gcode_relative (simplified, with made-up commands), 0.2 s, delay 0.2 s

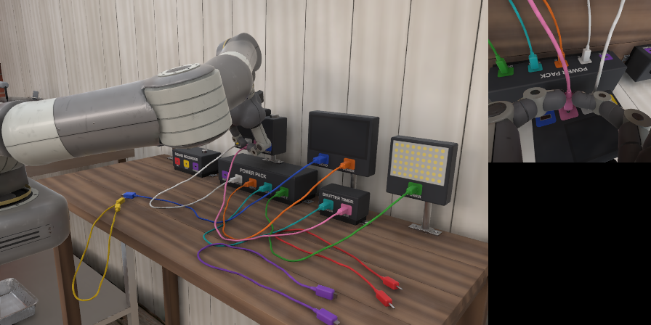R 667 -39 150, 40 29 -87, -1 95 31, 6, tips 0 -17 157, 30 126 155, 0 13 160, -30 126 156. Base. Camera -116 -783 392, 70 67 -25, 69 -72 0

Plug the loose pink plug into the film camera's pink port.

G91 G1 X6.8 Y0.1 Z-0.6 A0.0 B0.0 C0.3 S0.0
